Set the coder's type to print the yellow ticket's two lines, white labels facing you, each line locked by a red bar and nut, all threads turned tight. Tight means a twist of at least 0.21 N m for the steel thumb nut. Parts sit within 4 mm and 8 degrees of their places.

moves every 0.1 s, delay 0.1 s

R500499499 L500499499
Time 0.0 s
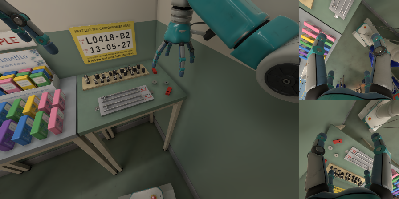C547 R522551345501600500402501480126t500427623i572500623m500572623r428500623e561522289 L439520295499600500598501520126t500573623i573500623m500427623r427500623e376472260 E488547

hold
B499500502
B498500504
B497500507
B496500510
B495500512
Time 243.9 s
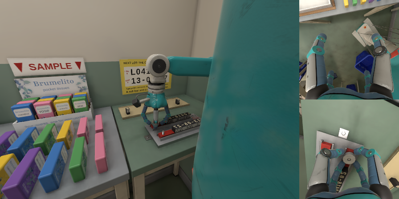C522 R507567347500600500505500600036t500475623i525500623m500525623r475500623e579513349 L413490229500600500551501586126t500573623i573500623m500427623r427500623e396463164 E440522

R501499500500501500500t500504500i497500500m500497500r503500500
R501499500500503500500t500505500i496500500m500495500r504500500
R500499500500507500500t500506500r505500500
R500499499500518500500t500504500i496500500m500495500r504500500
R500499499500529500500i496500500r504500500
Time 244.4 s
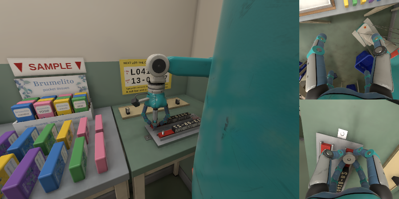C522 R507567347500600500519500598027t500480623i521500623m500521623r479500623e579515348 L413490229500600500551501586126t500573623i573500623m500427623r427500623e396463164 E440522

R501499500500540500500t500507497i492500497m500491496r509500497
R501499500500547500500t500512494i484500492m500482491r517500492
R501499500500544500500t500513493i484500491m500482490r517500491
R501499500500535500500i484500492m500482491r517500491
R501498500500520500500t500513493i483500491m500481490r517500491
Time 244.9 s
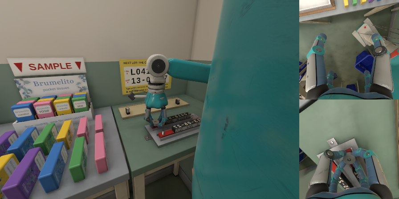C522 R507567347500600500580500560024t500481623i519500622m500519623r481500622e579523344 L413490229500600500551501586126t500573623i573500623m500427623r427500623e396463164 E440522

Rt500515492i481500490m500479489r519500489
Rt500516492i479500489m500478488r521500489
Rm500477487r521500488
R501498500500502500500t500516491
R501498500500510500500
R501498500500518500500
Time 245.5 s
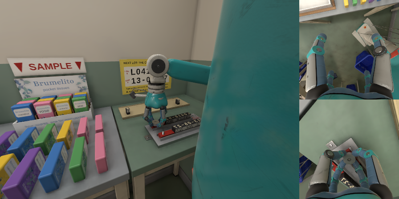C522 R507567347500600500585500553024t500482623i519500622m500519623r482500622e578524343 L413490229500600500551501586126t500573623i573500623m500427623r427500623e396463164 E440522

R501498500500520500500
R501498500500518500500t500517491i478500488m500477487r521500488
R500498499500511500500
hold
Ri479500488
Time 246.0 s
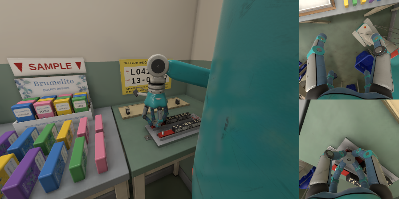C522 R507567347500600500596500528022t500483622i518500622m500518622r482500622e578527342 L413490229500600500551501586126t500573623i573500623m500427623r427500623e396463164 E440522

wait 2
Rt500515492i480500489m501478488r520500489
Rt500508496i489500495m500489495r511500495
Rt500501500i499500500m500499500r501500500
Rt500499500i501500500m500501500r499500500
Rt500497500i502500500m500502500r497500500
R501499500t500496499i503500499m500503499r496500499
hold
Rt500497500i502500500m500503500r498500500
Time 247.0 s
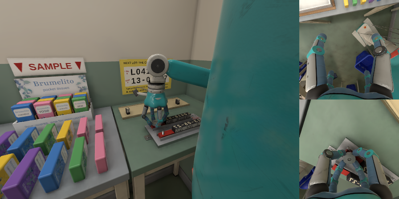C522 R507567347500600500596500528029t500479622i521500622m500521622r479500622e578527342 L413490229500600500551501586126t500573623i573500623m500427623r427500623e396463164 E440522

Rt500497501i503500501m500503501r498500501
R501495500i503500501r497500501
R501489500t500498501m500502501
R503486501501498500500r498500501
R509490503501494500500i501500501
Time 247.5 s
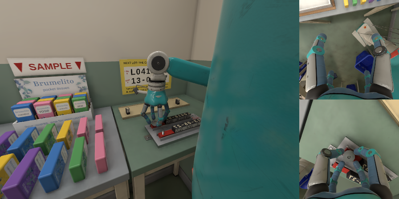C522 R507564347500600500596500528036t500475623i524500623m500525623r475500622e578526342 L413490229500600500551501586126t500573623i573500623m500427623r427500623e396463164 E440522

R520494508500486500500m500501500
R533495514500477500500
R545496520500468500500
R555498524500461500500
R560499527500457500500
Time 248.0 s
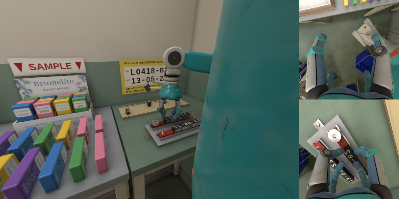C522 R527561356500600500572500570037t500475623i525500623m500526623r474500623e597511338 L413490229500600500551501586126t500573623i573500623m500427623r427500623e396463164 E440522

R561499527500456500500
R560499526501456500500
R560499526501457500500
R560499526501457499500
R559499526501456499500
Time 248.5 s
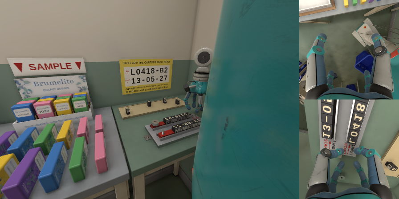C522 R559561370500600500499500600038t500475623i525500623m500526623r474500623e615498324 L413490229500600500551501586126t500573623i573500623m500427623r427500623e396463164 E440522

R557500526500458499500e512492484
R551504523500463500500e506510486
R541508518500469500500e501521489
R528508511500478499500e499515494
R516505507501487499500e500504498
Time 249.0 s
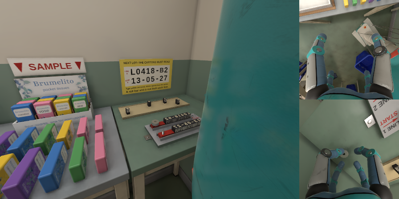C522 R584564381500600500441500581038t500475623i525500623m500526623r474500623e617501318 L413490229499600500551501586126t500573623i573500623m500427623r427500623e396463164 E440522

hold
hold
hold
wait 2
R501499500
hold
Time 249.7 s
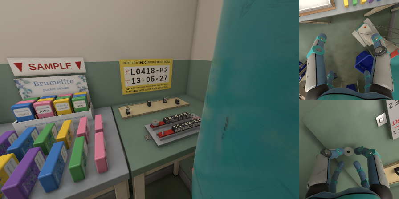C522 R585565382500600501437500578038t500475623i525500623m500526623r474500623e618501318 L413490229499600500551501586126t500573623i573500623m500427623r427500623e396463164 E440522

hold
hold
R501500499500514500500
R502501499500526500500
R502505499500519500500
R501509500
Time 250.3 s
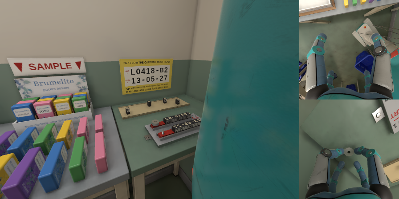C522 R586565382500600501457499590038t500475623i525500623m500526623r474500623e617503317 L413490229499600500551501586126t500573623i573500623m500427623r427500623e396463164 E440522

R500513500
R500515500
R500513500
R500508499
hold
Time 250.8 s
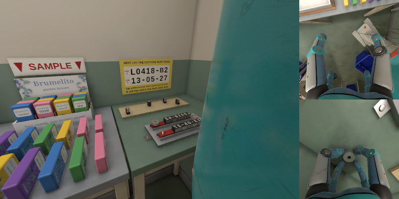C522 R586572382500600501458500591038t500475623i525500623m500526623r474500623e616507317 L413490229499600500551501586126t500573623i573500623m500427623r427500623e396463164 E440522

hold
hold
Rt500505500i494500500m500495500r505500500
R501499500
Rt500505500m500495500r505500500
Rt500504499i494500498m500495498r505500498
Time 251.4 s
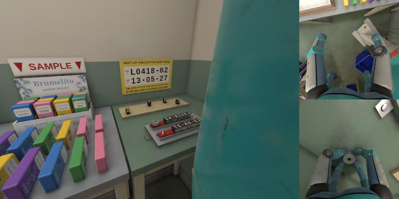C522 R586573382500600501458500591029t500479623i521500624m500522623r479500623e616507317 L413490229500600500551501586126t500573623i573500623m500427623r427500623e396463164 E440522

Rt500510496i485500493m500486494r514500494
Rt500508496i487500494m500488495r512500495
R500494500t500508497
R500486500
R498478499500498500500t500507497r510500496
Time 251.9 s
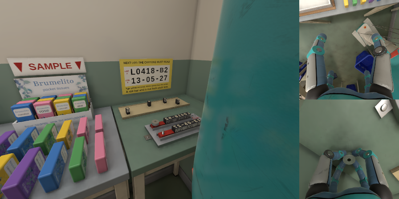C522 R586570382500600501458499591023t500482623i518500622m500519622r481500622e617505317 L413490229499600500551501586126t500573623i573500623m500427623r427500623e396463164 E440522

R496472496499493500500t500506497i490500496m500491496r509500496
R491474493500484500500i491500496m500492497r508500497
R484481489500473500500t500505498i492500497m500493498r507500498e502500496
R478488485500462500500e500503498
R473495482500454500500m500493497r507500497
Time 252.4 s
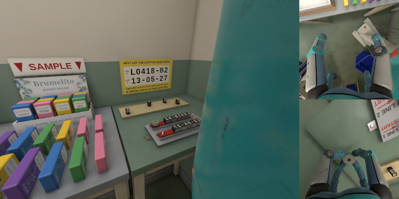C522 R579560377500600501426500568024t500482623i518500623m500519623r481500623e618502316 L413490229499600500551501586126t500573623i573500623m500427623r427500623e396463164 E440522

R470498480500449500500t500505498i493500497e499499502
R469499479500448500500t500504499i494500498m500495498r506500498e497506502
R469499479500447500500t500504498r505500498e497502505
R470499479500447500500m500494498r506500498
R470499479500448500500
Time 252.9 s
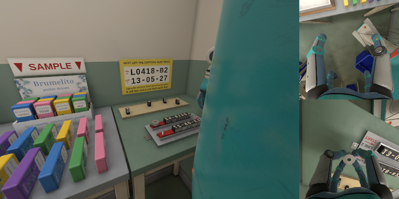C522 R562560366500600501403501476024t500481623i519500623m500519623r481500623e617501319 L413490229499600500551501586126t500573623i573500623m500427623r427500623e396463164 E440522

R470499479500448500500
R469498480500448500500t500505498i493500497r506500497
R469498480499447500500i492500497m500493497r507500497
R469499479499447500500
R470499479500448501500
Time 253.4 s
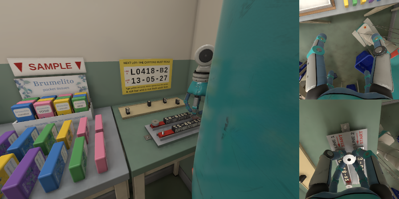C522 R545560355501600500467500406024t500481623i519500623m500519623r481500622e612494329 L413490229499600500551501586126t500573623i573500623m500427623r427500623e396463164 E440522

R470499479500448501500
R469498479500447500500
R469498479500447500500
R469499479500448501500e469486527
R469499479499448501500e467492526 Le500500500
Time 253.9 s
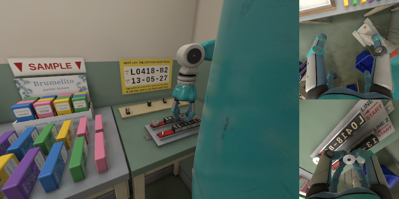C522 R528560343500600501561500421024t500481623i518500623m500519623r481500622e598486344 L413490229499600500551501586126t500573623i573500623m500427623r427500623e396463164 E440522

R470498479500448500500e467503523 Le500500499
R472499481500451500500e469512519
R475502483499458501500
R481504487499468501500
R488503491500479500500
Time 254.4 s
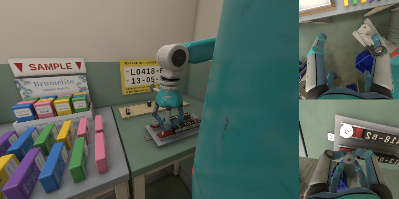C522 R515556333500600500600500492024t500481623i518500623m500519623r481500622e584488352 L414485228499600500551501586126t500573623i573500623m500427623r427500623e397458163 E440522

R494501495500489500500t500504498i493499497m500494497r506499497
R498500498500496501500t500503499i495499498m500496498r504499498
Ri495499498r505499498
Rt500504499i494499498m500494498r506499498
Rt500505498i493499497
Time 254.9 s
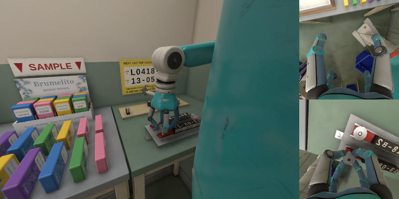C522 R514557332500600500600500502024t500481623i519500623m500519622r481500622e582491352 L414485228499600500551501586126t500573623i573500623m500427623r427500623e397458163 E440522

Ri493499497r506499498
Rt500504498i494499497r506499498
Ri495499498m500495498r505499498
Rt500503498i495499498r505499498
Rt500503499i495499498r505499498
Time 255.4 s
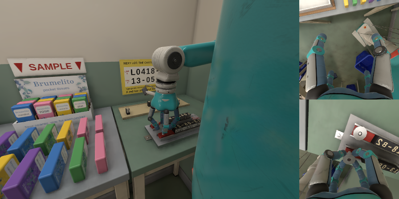C522 R514557332500600500600500502024t500481623i519500623m500519623r481500623e582491352 L414485228500600500551501586126t500573623i573500623m500427623r427500623e397458163 E440522

Ri494499498r505499498
Rt500505498i492499497m500493497r507499497
R501499500500495500500i492499497r507499497
R501501500500488500500i493499497r507499497
R501503500500488500500i494499497m500494497r506499497
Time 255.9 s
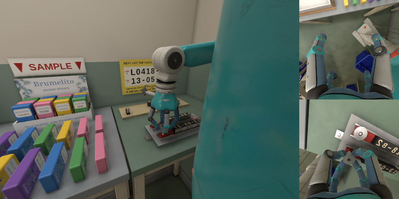C522 R514557332500600500599500510024t500481623i518500623m500519622r481500622e582490352 L414485228500600500551501586126t500573623i573500623m500427623r427500623e397458163 E440522

R501503500500493500500i494499498m500494498r506499498
R501502500i494499498r506499498
R500502499i493499497r507499497
R500503499
R501503500
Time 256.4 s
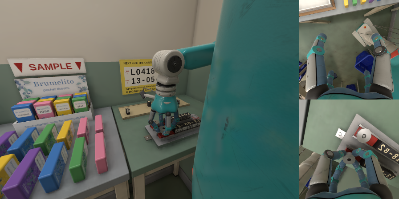C522 R514559332500600500599500516024t500482623i519500623m500519623r481500622e582491352 L414485228500600500551501586126t500573623i573500623m500427623r427500623e397458163 E440522

R501503500t500504498i493499497r506499497
R501502499
R501501499500508500500
R501500499500521500500t500506498i492499497m500492497r507499498
R501500499500536500500t500508497i489499495m500489495r510499496e503512496
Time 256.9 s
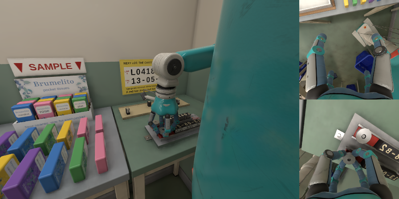C522 R514561332500600500600500502024t500481623i519500623m500519623r481500622e582493352 L414485228500600500551501586126t500573623i573500623m500427623r427500623e397458163 E440522

R501500499500549500500t500509496i486499494m500487494r512499495
R501500500500557500500i487499494r512499495e504520492
R501500499500560500500t500508496i488499495m500489495r511499495
R501500499500560500500t500507497i489499496r510499496
R501500499499559500500i489499496m500490496r510499496e504523489
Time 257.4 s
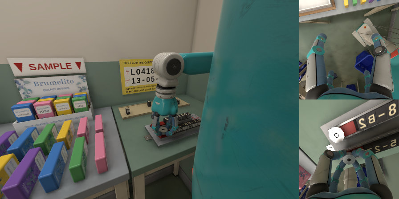C522 R513566333500600501554501416023t500482623i518500623m500518622r482500622e583507349 L413490229500600500551501586126t500573623i573500623m500427623r427500623e396463164 E440522

R501500500499559500500i489499496r510499496
R501500500500560500500i490499495r510499496e502526486
R501500499500560499500i490499496m500491496r510499496
R501500499500560500500t500506497i491499496r509499496e500516491
R501500500500560500500i491499496r509499496e500505497
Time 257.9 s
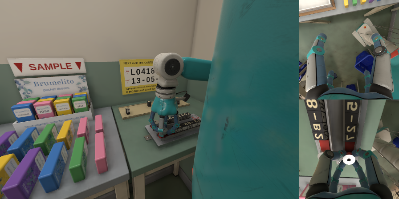C522 R513566333500600500448500414023t500482623i518500623m500518622r481500622e584519343 L413491229500600500551501586126t500573623i573500623m500427623r427500623e396463164 E440522

R501500500500559500500i491499496m500492496r509499496e500504498
R501500500500559500500t500507497i490499496m500490496r510499496e500502499
R501500500500559500500t500508497i489499495m500489495r511499495e500499500
R501500500499559500500i487499494m500487494r513499494e500501499
R501500500499560500500i487499494r513499494e500502498
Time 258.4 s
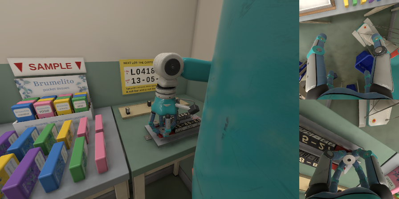C522 R513566333500600500400500508023t500482622i518500623m500519622r482500622e584520343 L413490229500600500551501586126t500573623i573500623m500427623r427500623e396463164 E440522

R501500500500560500500i488498495m500488495r512499495e500500500
R501500500500559500500t500507497i489498495m500489495r511499495e500499500
R501499500500559500500i490498496r510498496e500503498
R501500500500559500500t500506497i490498496m500490496r509498496e500501499
R501500500500559500500i490498496r509498496e500500500
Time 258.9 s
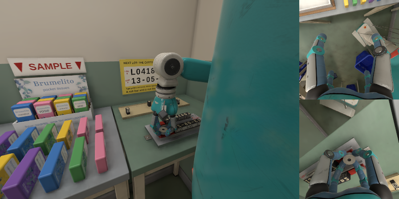C522 R513566333500600500463500593023t500482622i518500623m500519622r482500622e584520343 L413490229500600500551501586126t500573623i573500623m500427623r427500623e396463164 E440522

R501500500500560500500i490498496m500491496r509498496e500499500
R501500500500560500500i490498495m500490496r509498496e500501499
R501500500500559500500t500507497i488498495m500489495r510498496e501499500
R501499500500554500500t500508497i488498495r511498496e501504497
R501499500500545500500i487498494m500488494r512498495
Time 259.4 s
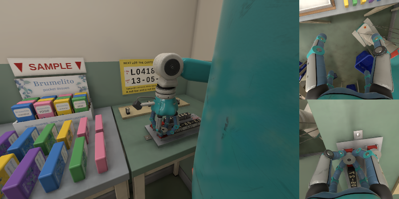C522 R513566333500600500564500576023t500482622i518500623m500518622r482500622e584521342 L413490229500600500551501586126t500573623i573500623m500427623r427500623e396463164 E440522

R501500500500530500500t500509496i487498494m500488495r512498495
R501500500500513500500t500508496i488498494m500489495r511498495
R501500500500503500500t500507497i489498496m500490496r510498496
Ri490498496m500491496r509498496
Ri490498496r509498496
Rt500503499i495499498m500495498r505499498
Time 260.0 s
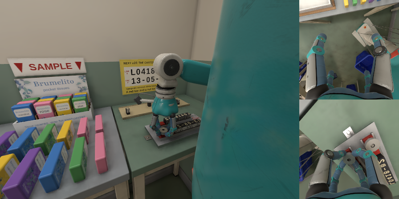C522 R514561332500600500583500556023t500482623i518500623m500518622r482500622e585519339 L414485228500600500551501586126t500573623i573500623m500427623r427500623e397458163 E440522

R501500500500498500500t500501500i499500500m500499500r501500500
R501500499500490500500t500499500i501500500m500501500r499500500
R501500499500478500500t500497500i503500500m500503500r497500500
R501499500500464500500t500496500i504500500m500504500r496500500
R501497500500451500500t500495499i505500499m500505500r495500500
R500496499500445500500t500496500i504500500r496500501
